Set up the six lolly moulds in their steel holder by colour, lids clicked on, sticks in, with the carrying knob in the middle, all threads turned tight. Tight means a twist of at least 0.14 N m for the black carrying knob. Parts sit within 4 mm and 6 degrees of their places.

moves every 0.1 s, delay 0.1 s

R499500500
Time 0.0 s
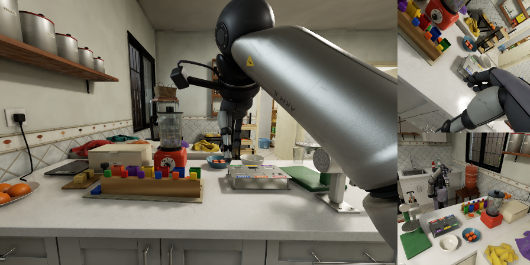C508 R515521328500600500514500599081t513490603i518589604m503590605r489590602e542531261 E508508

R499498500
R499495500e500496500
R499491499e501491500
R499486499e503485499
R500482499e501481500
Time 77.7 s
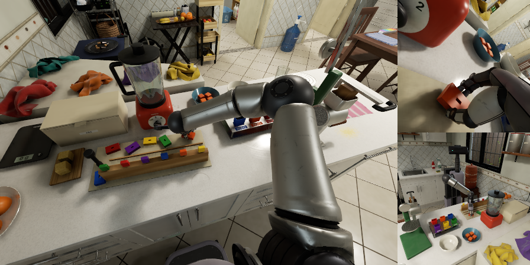C551 R490629357500600501528499596027t513519605i520559605m506559605r492534552e546548310 E484550

R520439502501495500500e534474481
R532446505501492500500r500500498e543481478
R543455508502490499500e551489476
R553469510503488499500e557500474
R559480510504487499500r500501498e559510473
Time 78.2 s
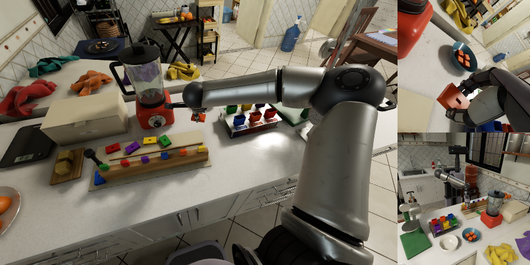C551 R503607360500600503518497598027t513519605i520559605m506559605r492534549e561541303 E484550

R562492511504486498500e559520471
R563498511504485498500
R563503512503485498500
R563505512503485498500r499501499
R563505512503486497500
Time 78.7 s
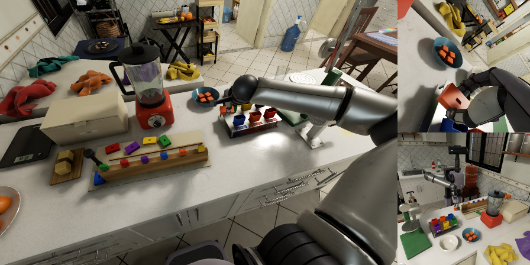C551 R531605365500600508495492600027t513519605i520559605m506559605r492535548e586549289 E484550

R563505512504486497500
R563505512504485497500
R560505511504486497500
R541504507502490497500
R519501503
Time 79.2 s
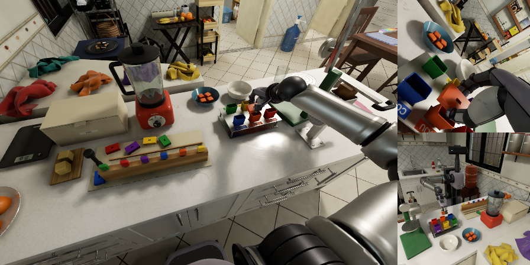C551 R559607371501599514474487596027t513519605i520559605m506559605r491536547e599566277 E484550

hold
hold
hold
R499511499501500500500
R499520499
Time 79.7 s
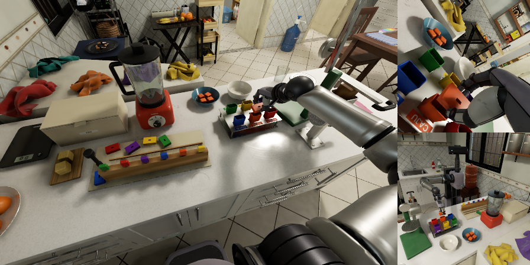C551 R562608372502599515471487595027t513519605i520559605m506559605r491536547e600568276 E484550

R498521499
R499513500501500500500
R500505501
R501502502500500500500
R501501503496500501500
